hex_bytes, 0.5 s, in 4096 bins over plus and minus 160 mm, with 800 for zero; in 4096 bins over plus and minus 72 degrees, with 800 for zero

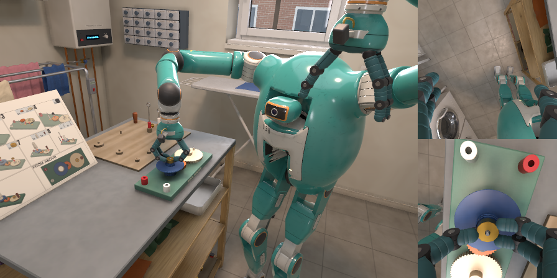R -108 465 805, 1 100 -1, -98 1 19, 19, tips 0 -19 129, 12 18 131, -12 15 131. L 250 135 483, 0 100 0, -65 0 76, 126, tips 0 75 145, 12 -74 147, -12 -74 147. Base. Camera 540, 2 42 91, 100 -5 0

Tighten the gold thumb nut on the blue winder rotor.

7F680580E8097F87FDCBE8007198708008F286F8008D9860800800800800800800000800800800800800800800800800800800800
